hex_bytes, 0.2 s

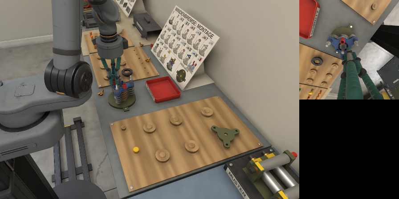R -147 579 743, 0 100 0, 5 0 -100, 14. Base. Camera 1549, 1 68 73, 100 -1 0

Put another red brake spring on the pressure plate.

7F4803828800800800FFE800800800
